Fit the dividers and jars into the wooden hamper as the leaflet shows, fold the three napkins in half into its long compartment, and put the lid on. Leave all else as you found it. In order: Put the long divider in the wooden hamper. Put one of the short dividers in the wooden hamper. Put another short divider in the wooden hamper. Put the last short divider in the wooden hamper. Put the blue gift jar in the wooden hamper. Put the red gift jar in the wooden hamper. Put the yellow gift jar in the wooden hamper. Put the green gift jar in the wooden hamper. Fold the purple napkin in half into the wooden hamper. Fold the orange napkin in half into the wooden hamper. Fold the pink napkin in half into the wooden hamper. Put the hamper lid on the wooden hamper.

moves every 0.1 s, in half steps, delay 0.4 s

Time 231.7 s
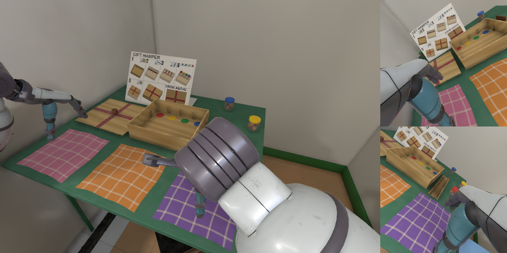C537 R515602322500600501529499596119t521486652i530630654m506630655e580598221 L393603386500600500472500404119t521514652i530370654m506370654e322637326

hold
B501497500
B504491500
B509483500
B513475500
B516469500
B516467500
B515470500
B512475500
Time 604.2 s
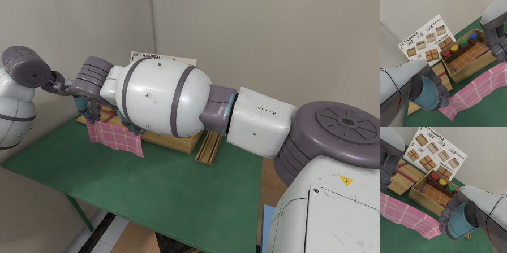C537 R458600375500600500537500593000t521552651i529567654m506564652e553550298 L414600393499600500463500407000t520452654i530437655m505440654e337621316

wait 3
R504498503 L504498503
R508494507 L508494507
R519488513 L519488513
R526482518 L526482518
R536476523 L536474523
R544470530 L543470531
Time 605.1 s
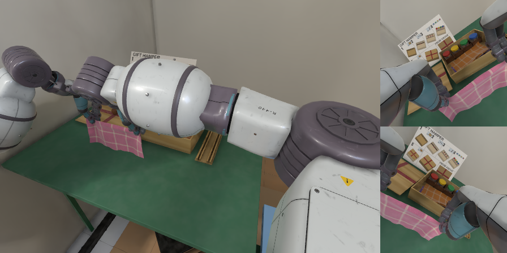C537 R459599375500600500537500593000t521552651i529567654m506564652e553550298 L415600393500600500463500407000t520452654i530437655m505440654e338621316

R553468537 L551468538
R554468543 L556468542
R555474549 L556472546
R555478552 L555478552
R554486555 L553486557503500498500
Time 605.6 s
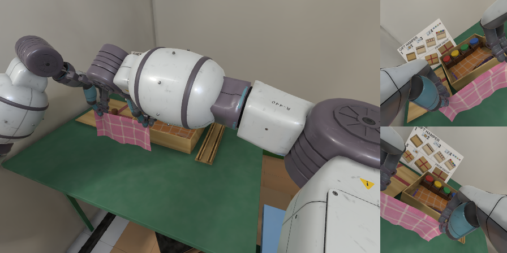C537 R467594381501600500537500593000t521552651i529567654m506564652e556548296 L422594399500600499463499407000t520452654i530437655m505440654e345617322

R551490558503500501500 L552490560
R552496560 L551496561
R551496561503502498500 L549496562
R549498562 L549498562504500500500
R545498564503500498500 L545498564
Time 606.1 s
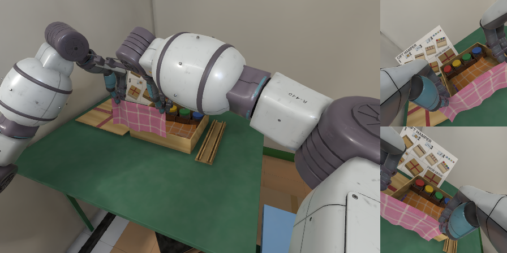C537 R480588394500600499537500593000t521552651i529567654m506564652e558546294 L436589412500600499463499407000t520452654i530437655m505440654e360610332

R542502566504500500500 L542500566505500497500
R540502567504500500500 L540502567
R537504569504500500500 L538504568505500497500
R538504571 L536504572
R535508570505500497500 L536506572506498499500
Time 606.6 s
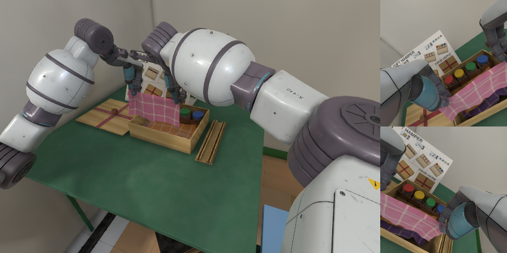C537 R492587410501600501537499593000t521552651i529567654m506564652e556547295 L448588428500600500462500407000t520452654i530437655m505440654e373603338

R535508570 L536506572
R533508571 L535506570506500499500
R533508571504500500500 L533506571
R531510567506500499500 L531510567505500497500
R528514562 L526512563
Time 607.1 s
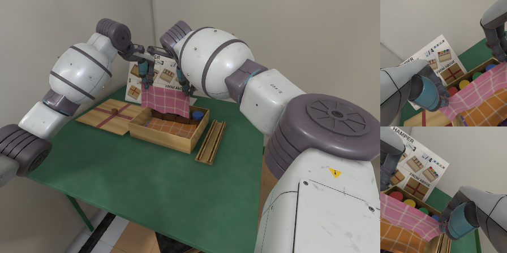C537 R501588428502600503537497593000t521552651i529567654m506564652e549548300 L457589445501600502463503407000t520452654i530437655m505440654e386594342

R523512556 L523514556
R517512550503500498500 L519512549506500499500
R513508539 L515510540
R510508529503500498500 L511508531
R506506519 L507504521
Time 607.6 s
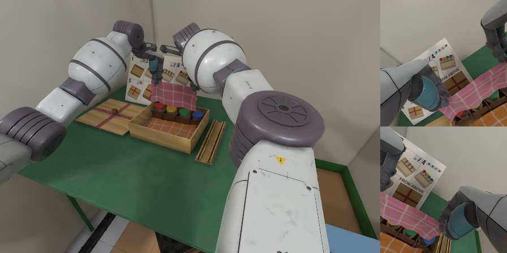C537 R509591444501600504537495593000t521552651i529567654m506564652e535550307 L465591462502600504462504407000t520452654i530437655m505440654e400582344

R505504513 L505504513
hold
R499500503
hold
R500502500502500499500
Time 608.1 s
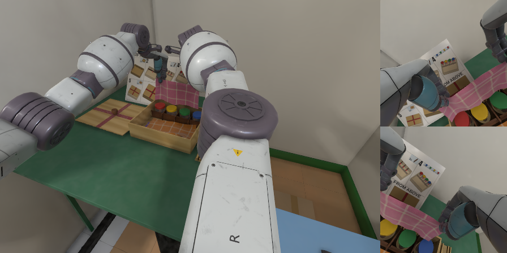C537 R512592452502600505537494593000t521552651i529567654m506564652e522551311 L468593470502600505462506408000t520452654i530437655m505440654e410571344

R500500500
hold
hold
hold
hold
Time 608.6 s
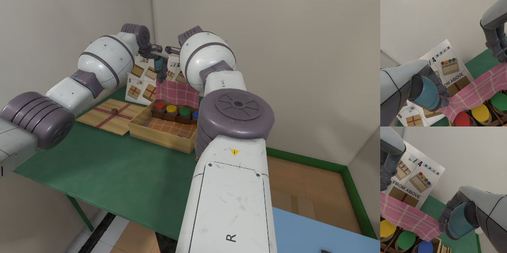C537 R512593453503600507537493593000t521552651i529567654m506564652e521552312 L468593471502600506462507408000t520452654i530437655m505440654e411571344

R499504498 L499502498
R497508495 L497506495
R496514489497500499500 L496514489498498501500
R496520484496500500500 L494520485497500502500
R493528479495500503500 L491530480495500503500
R490534474493500504500 L488536475494500501500
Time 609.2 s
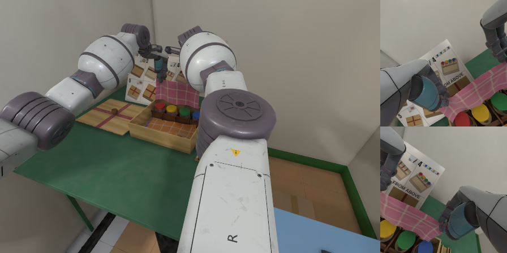C537 R512593453503600507537493593000t521552651i529567654m506564652e521552311 L468593471502600506462507408000t520452654i530437655m505440654e410571344

R488538470493500504500 L488538470492500502500
R488538470493500504500 L486538471492500502500e471536498
R488538470493500504500 L486536471492500502500
R488536470490500503500 L488538470492500502500
R486536471490500503500 L488538470490500503500
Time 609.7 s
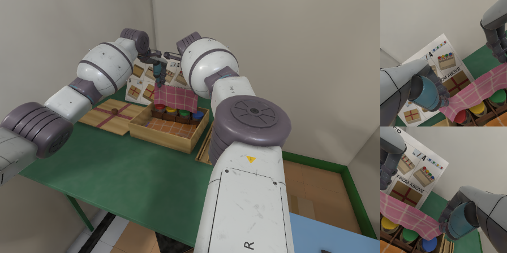C537 R511598448502600503537496593000t521552651i529567654m506564652e528554310 L466599466501600504463504407000t520452654i530437655m505440654e406580344

R488536470493500504500 L488536470492500502500
R489536467495500503500 L487534468492500502500
R488534466495500503500 L486534467495500503500
R486532467495500503500 L485532465495500503500
R485532465494500501500 L483534466495500503500
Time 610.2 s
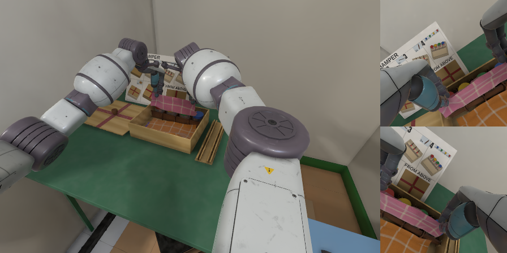C537 R507608441499600497537503593000t521552651i529567654m506564652e535558308 L463608458499600497463497407000t520452654i530437655m505440654e399589343

R485532465494500501500 L485530465494502501500
R485530465495500503500 L485530465494500501500
R486528462495500503500 L484528463494500501500
R485528460495500503500 L486528462495500503500
R486528462 L483528461
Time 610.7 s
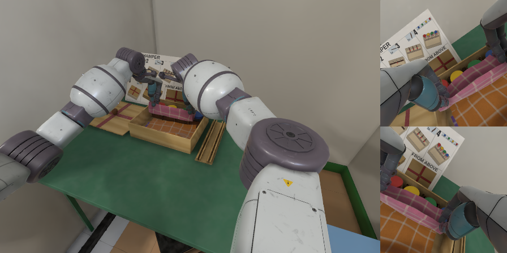C537 R504616432497600493537507593000t521552651i529567654m506564652e542562304 L460617450497600493463493407000t520452654i530437655m505440654e393600340

R484528463497500502500e518520492 L484528463496500500500
R486526467496500500500 L485528465496500500500
R484524468496500500500 L487524468
R490520474497500502500 L487520473497500502500
R492514477 L490516478
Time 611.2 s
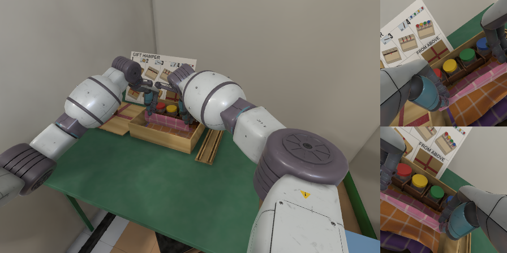C537 R501623423496599490537511592000t521552651i529567654m506564652e549565301 L456623441495599490463489408000t520452654i530437655m505440654e386609336

R495510487498500501500 L497510486
R495506491 L498508492e490502499
R498504497
hold
hold
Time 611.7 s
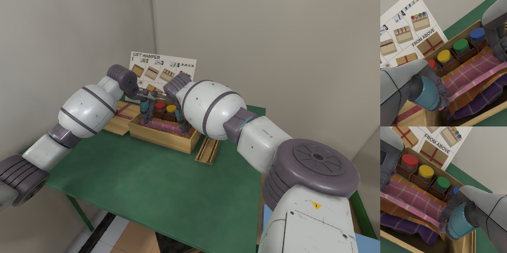C537 R497629415495599488537513592000t521552651i529567654m506564652e553569299 L453629433495599488463487408000t520452654i530437655m505440654e380616333

hold
R499500498498500501500 L498500497498500501500
R497502495 L497504495
R496508489497500502500 L494506490497500502500
R494512485494500501500 L492510486494500501500
R494514485492500502500 L494512485492500502500
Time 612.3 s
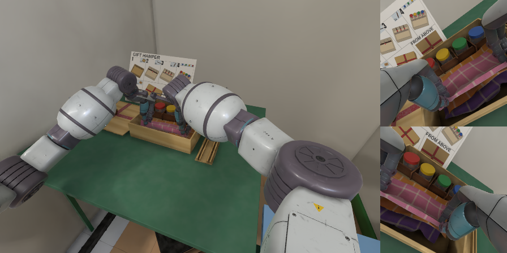C537 R497630414495599487537514592000t521552651i529567654m506564652e553569298 L452630432495599487463486408000t520452654i530437655m505440654e379616333

R495514487492500502500 L495516487493500504500
R497512490495500503500 L497514490495500503500
R497508495497500502500 L497508495497500502500
R499504498 L499502498
hold
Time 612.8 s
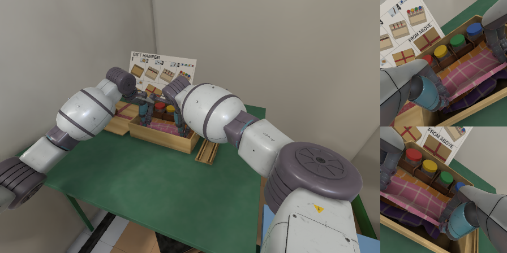C537 R496631411494599484537517591000t521552651i529567654m506564652e553570298 L451632429494599484463483408000t520452654i530437655m505440654e378617332

hold
L500500500
hold
Rt503520492m500496498 Lt504470488i499520491
Rt502511496i500491496m500501500 Lt503481492i499511495m501500498
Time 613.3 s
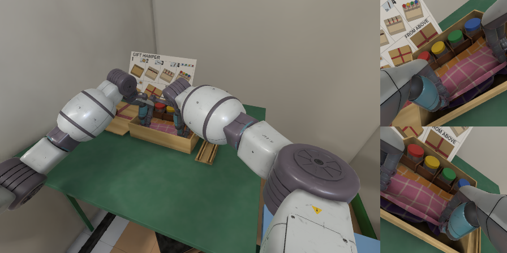C537 R495634409492598481537521591000t521552651i529567654m506564652e553571298 L451634427492598481464479409000t520452654i530437655m505440654e378617332

Rt501496500i501504499m500510501 Lt502499497i501493500m501488500
Rt500486502i501511500m500515502 Lt502511500i502486500m501484501
Rt501483503i500511501m500514502 Lt502513500i501485499m500485501
Rt500488502m500507501 Lt501512501m500491501
Rt500496500i500503500 Lt500505500i500496500
Rm500499500 Lt500501500
R501500502 L501500502
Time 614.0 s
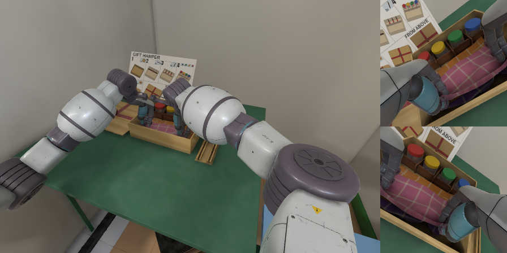C537 R495634409492598481537521591011t521544652i530574654m506576654e553571298 L451634427492598481464479409009t521456653i530427655m506426654e378617332

Li500501500
R501500502 L501500502
R501500502 L501500502
R502498503 L502498503
hold
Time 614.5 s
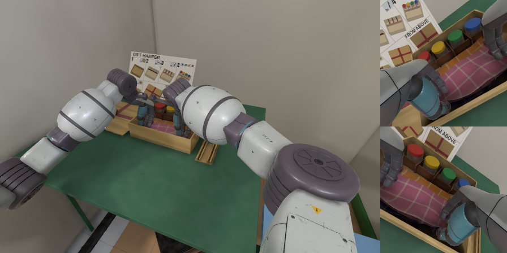C537 R495634410492598481537521591022t521537653i530580654m506579655e553571298 L451634427492598481464479409023t521464653i530420655m506421655e378617332

hold
L501500502
R499500503
R501498502 L501496502
R501494502 L500494500
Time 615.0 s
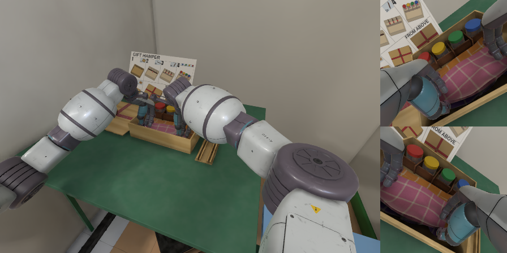C537 R495633410492598481537521591022t521537653i530580654m506579655e553571298 L451634428492598481464479409023t521464653i530421655m506421655e379617332

R500486500 L498486501
R500478500502500499500 L500480500502500499500
R500470500503500498500 L500470500
R501464502503500498500 L500464500503500498500
R500458500503500498500 L500458500503500498500
